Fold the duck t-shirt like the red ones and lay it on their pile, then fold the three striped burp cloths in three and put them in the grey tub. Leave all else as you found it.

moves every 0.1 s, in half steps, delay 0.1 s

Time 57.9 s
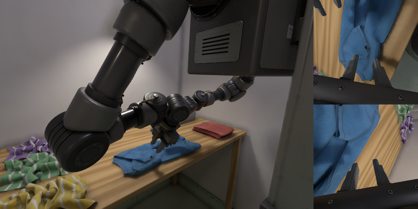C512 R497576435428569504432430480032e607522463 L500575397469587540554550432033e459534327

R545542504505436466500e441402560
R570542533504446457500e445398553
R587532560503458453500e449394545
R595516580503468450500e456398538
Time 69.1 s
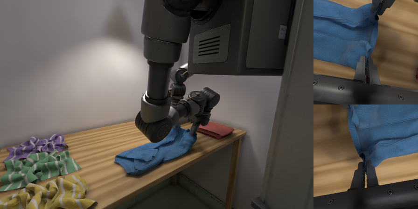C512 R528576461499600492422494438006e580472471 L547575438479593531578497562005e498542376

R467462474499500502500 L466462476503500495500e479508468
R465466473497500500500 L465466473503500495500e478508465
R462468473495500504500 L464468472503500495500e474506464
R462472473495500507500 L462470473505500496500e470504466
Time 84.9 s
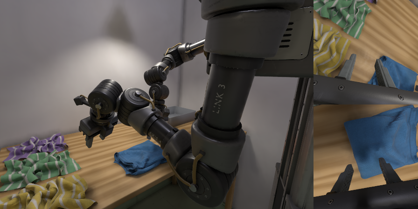C512 R500576424492599493422489438059e525478478 L446560378464582545557481580044e527547321

R513504500 L493498496500498500500
hold
hold
hold
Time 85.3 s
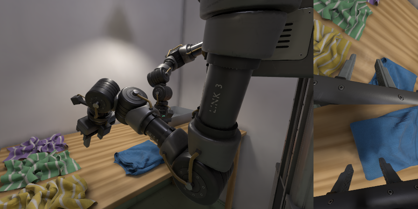C512 R503577424492599493422489438059e527479480 L445560378464582544556481581044e525547322

hold
Le491500497
Le481500491
Le476500491
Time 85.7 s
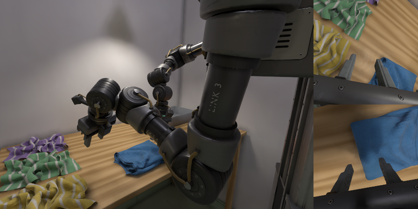C512 R503577424492599493422489438059e527479480 L445560378464582544556481580044e524547322

hold
hold
hold
B500500495
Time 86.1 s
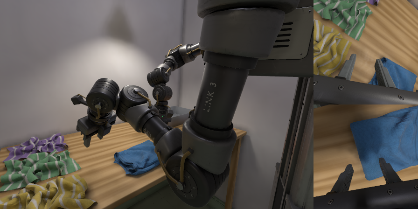C512 R503577424492599493422489438059e527479480 L445560378464582545556481580044e521547320

R500500500 B500500483
B500500466
L501498504 B500500451
R504500505 L503498508 B500500440
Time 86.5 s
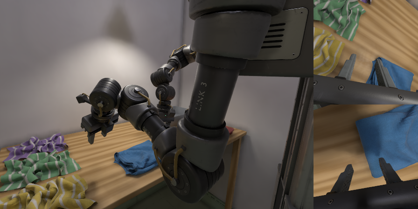C512 R508577429491599494418490444059e534479482 L447560386467582547562481576044e520547323

B500500433
B500500432
B500500436
B500500444
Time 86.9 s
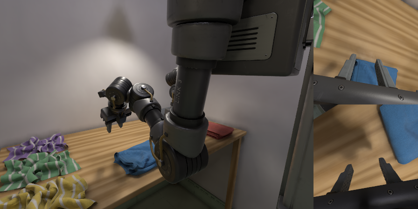C512 R525577441490599496408489461059e560479488 L457559412477582552576481563044e515547334

B500500455
R499500498 B500500470
L499500498 B500500487
R496500498 L496500495
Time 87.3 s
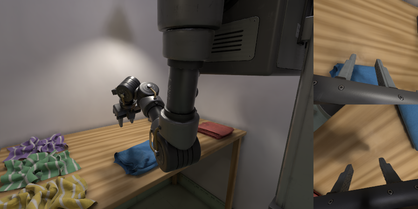C512 R537577446490599497404489473059e579479489 L465559426483582555583481553044e513547342

hold
hold
hold
L503500500
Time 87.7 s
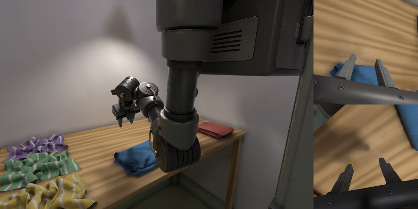C512 R536577446490599497404489472059e580479489 L465559425483582555582481553044e513547343

hold
hold
hold
L489500486497496500500
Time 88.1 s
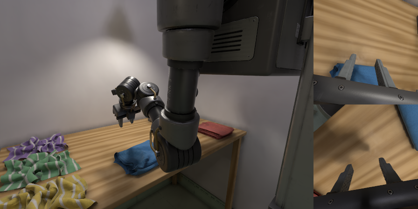C512 R536577446490599497404489472059e580479489 L465560425483582555582481553044e513547343

L475498469496492501500
L460498450494486502500
L448498436493482501500
L443498430492482499500
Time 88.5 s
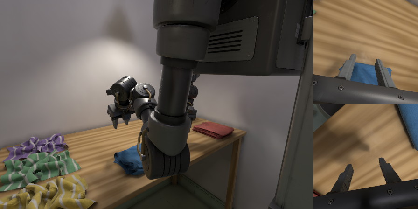C512 R536577446490599497404489472059e580479489 L459559417478584550578484561044e505547336

L443496433492480499500
L443498433490480500500
L445498432490480500500
L443498430490480500500e448486449
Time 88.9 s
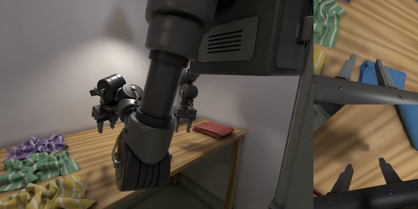C512 R536577446490599497404489472059e580479489 L446559402472587541568488572044e493546324

L443496430490480500500e452484454
L443496430491482502500e460484457
L443498430491482502500e466484458
L446498430490480500500e468484461
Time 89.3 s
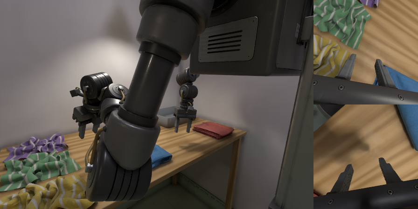C512 R536577446490599497404489472059e580479489 L434558387466589531558494582044e483543315

L447496435490480500500e471482467
L456498446493484501500e477486475
L467500460493488501500e484490480
L485500479e491494489
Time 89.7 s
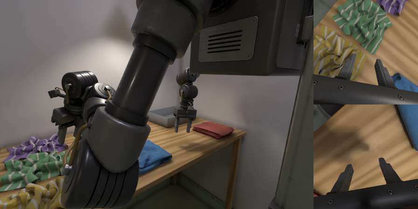C512 R536577446490599497404489472059e580479489 L424558375463591521546499589044e478540308

L495498494e496496495
Le499500498
hold
hold
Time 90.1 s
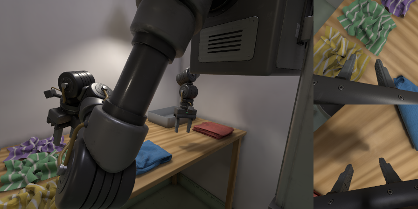C512 R536577446490599497404489472059e580479489 L423558373462591519545500589044e477539306

R492500493500502503500
R478502479496508508500
R456504458491516515500
R434502440488524523500e498548481
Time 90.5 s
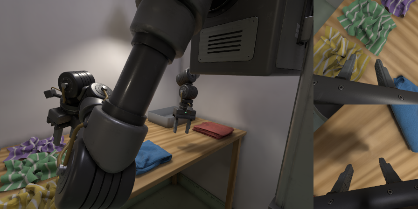C512 R533578443486599495404485477059e579481488 L423558373462591519545500589044e476539306

R413498424483534529500e500564474
R397488414478546536500e501576466
R390476412472558538500e504584458
R386464417465570539500e510594448
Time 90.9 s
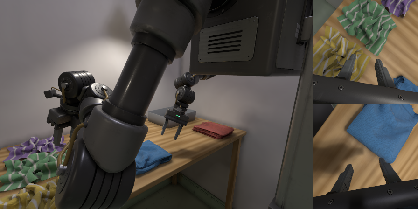C512 R516577429466593490406466501059e578493482 L423558373462591519545500589044e476539306

R390458435459582536500e515598439
R405456459456590531500e520600430
R425458484451598525500e527598422
R448468506448604519500e532594415
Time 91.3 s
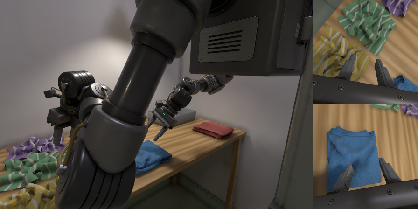C512 R491568415436577496443456569059e580513469 L422558373462591519545500589044e476539306

R475486526448608509500e535584410
R503506536449606500500e535574410
R529522539452600495500e534560415 L502500499
R547534536456594490500e534550424
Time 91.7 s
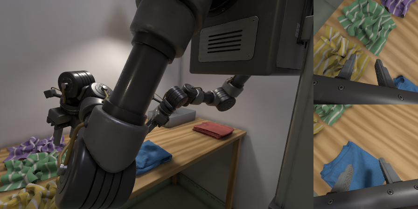C512 R488567420439577517513489598059e587532450 L423558373462591519545500589044e477539307

R557540529460586486500e530538432
R559542519467572485500e527530442
R557538510475558485500
R548530505481544487500
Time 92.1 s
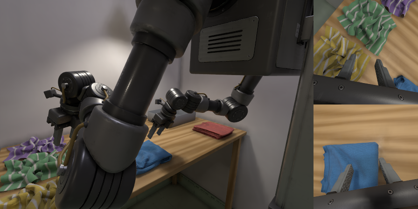C512 R500575425460589524566509575059e594541434 L423558373462591519545500589044e477539306

R531518500488526492500
R516510500495512497500
hold
hold
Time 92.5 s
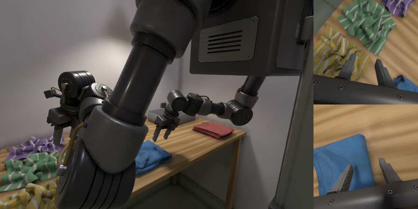C512 R505579425469592523578511561059e597544428 L423558373462591519545500589044e477539306

R496502501497500497500
R496506501495498494500
R493512501492498493500
R494520502489498493500
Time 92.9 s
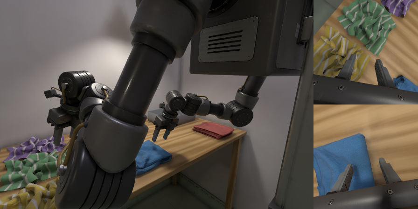C512 R505579426471593521578510562059e596544425 L423558373462591519545500589044e477539306

R496526501487498490500
R498528501487498490500
R499530498490500490500
R500532497490500490500
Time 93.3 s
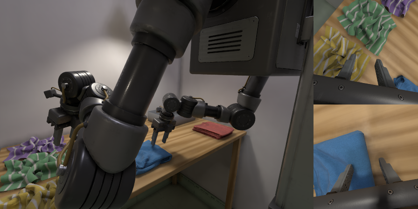C512 R504585426478597511578511562059e593545416 L423558373462591519545500589044e477539306

R502534499
R500538500
R501536502500500500500
R501526502500500500494
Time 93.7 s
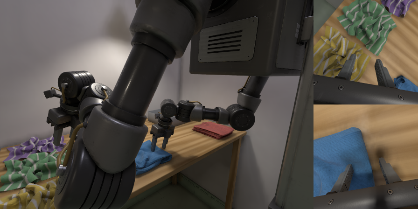C512 R504593426481598508578510561059e591545413 L423558373462591519545500589044e477539306

R499514498
R497508497500500500489
R496508495
R497508497500500497493
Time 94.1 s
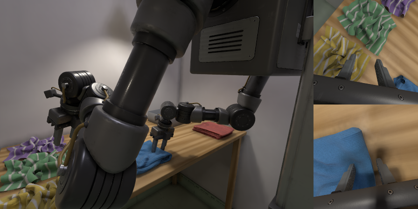C512 R503595425480598507578511561047e591545413 L423558373462591519545500589044e477539306

R497508497
R499508498502500499493
R497508497
R499508498500500497490
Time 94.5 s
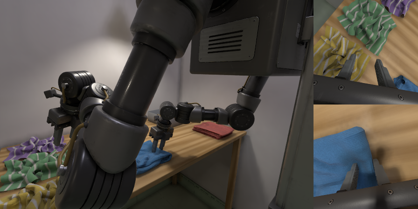C512 R502595425480598507578511561033e590545413 L423558373462591519545500589044e477539306

R497508497500500497490
R499508498500500497494
R499508496
R500508497502500499492
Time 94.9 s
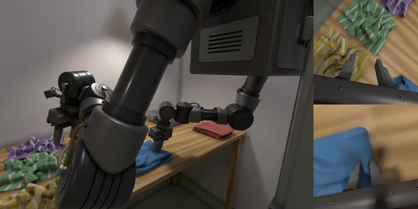C512 R501595424481598507578511561018e589544413 L423558373462591519545500589044e477539306

R497508497
R499510498502500499496
R497510497
R499510496
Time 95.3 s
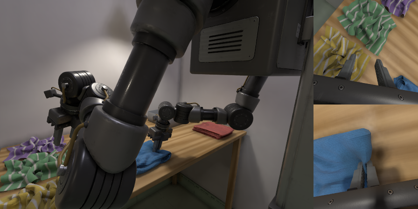C512 R501595423480598507578511561007e589544413 L423557373462591519545500589044e477539306

R499510496
R497510497
R497510497
hold
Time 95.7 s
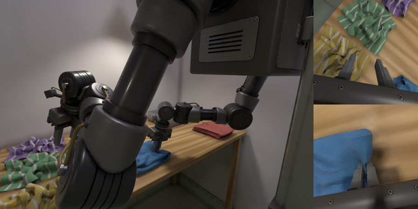C512 R500595423480598507578511561007e588544413 L423557373462591519545500589044e477539306

hold
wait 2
Re496496511
Re492494519
Re489494522
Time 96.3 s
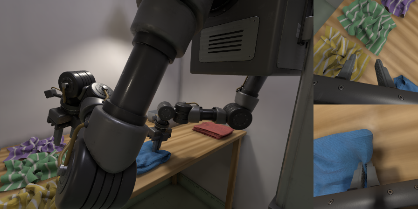C512 R500595423480598508578511561007e588544414 L423557373462591519545500589044e477539306

Re488494520
Re485492523
Re482490525
Re480488529
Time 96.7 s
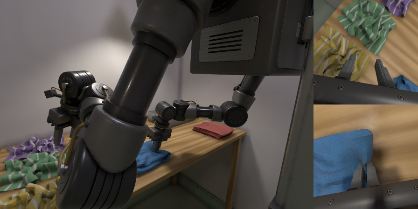C512 R500595423480598508578511561007e585542418 L423557373462591519545500589044e477539306

Re478486533
Re476482537
Re474480541
Re474476547
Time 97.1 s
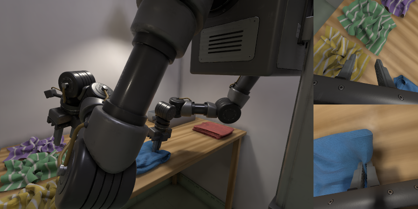C512 R500595423480598508578511561007e581540425 L423557373462591519545500589044e477539306

Re473472550
Re473468553
Re472464554
Re472462554
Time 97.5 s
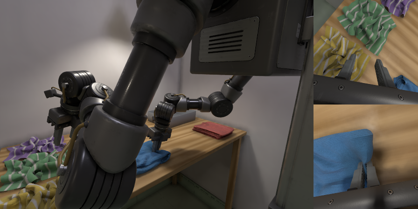C512 R500595423480598508578511561007e576534434 L423557373462591519545500589044e477539306

Re470458552
Re469454551
R502510499e467452548
Re464450542
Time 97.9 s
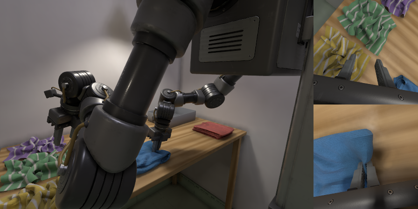C512 R500595423480598508578511561007e569526446 L423557373462591519545500589044e477539306

R502508499e467450535
R502498499497500500500e483466527
R499486498495500504500
R496470498492498509500
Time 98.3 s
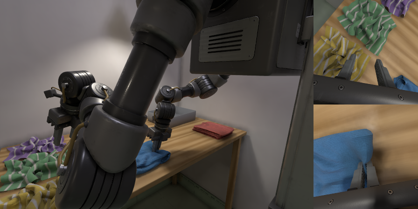C512 R500594422480598507578512561006e564516453 L423558373462591519545500589044e477539306

R495456497490498510500
R495450497490500510495
R492450496492500512500
R487452497493498513500
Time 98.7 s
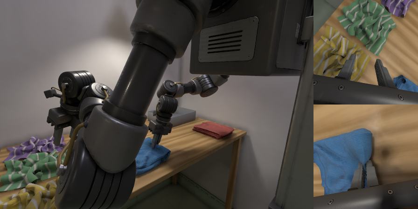C512 R499586422473596501577521561006e567515458 L423557373462591519545500589044e477539306

R485452497494496512500
R483452498496494511500
R480452498496494511500e498480517
R476452496496494511500e497480518
